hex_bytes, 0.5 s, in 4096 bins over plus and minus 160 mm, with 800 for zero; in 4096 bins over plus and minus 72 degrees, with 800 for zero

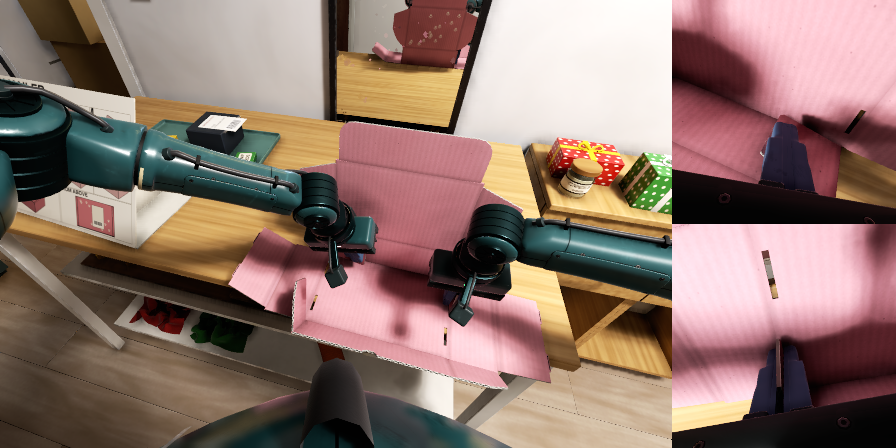R 208 494 308, 3 99 17, -97 -1 24, 3. L 40 464 383, 32 90 29, -93 25 27, 0. Base. Head 0 45. Camera 1311, 0 70 71, 100 0 0

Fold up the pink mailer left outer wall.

800800800800800800FF57BB809825800800800FFF800800800800800
